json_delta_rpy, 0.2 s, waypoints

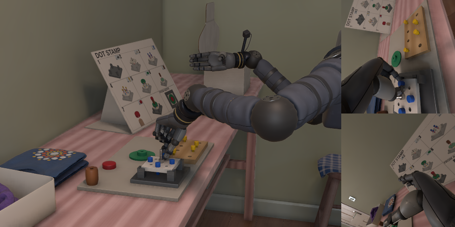R 597 -226 260, 14 99 6, 99 -14 -3, 96, tips 15 -12 123, 21 106 124, 4 106 125, -13 107 122, -28 104 102. L 525 297 71, 31 22 -92, -63 78 -3, 5, tips 15 -33 124, 16 -61 126, 7 -45 64, -10 -41 57, -22 -41 52. Base. Camera -49 1543 562, 39 -88 -26, -91 -41 0

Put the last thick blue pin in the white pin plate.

{"right": {"position": {"x": -0.2, "y": -0.1, "z": 0.1}}, "left": {"position": {"x": 0.1, "y": -0.1, "z": -2.5}, "rotation": {"roll": 0.0, "pitch": -0.1, "yaw": 0.0}, "grip": 0.08, "thumb": {"thumb_x": 0.0, "thumb_y": 2.2, "thumb_z": -0.1}, "index": {"index_x": 0.0, "index_y": -1.2, "index_z": -0.1}, "middle": {"middle_x": 0.0, "middle_y": 0.0, "middle_z": -0.2}, "ring": {"ring_x": -0.1, "ring_y": -0.1, "ring_z": -0.1}, "little": {"little_x": 0.8, "little_y": 0.8, "little_z": 0.5}}, "base": {"forward": 0.1, "left": 0.0, "turn_left": 0.0}}
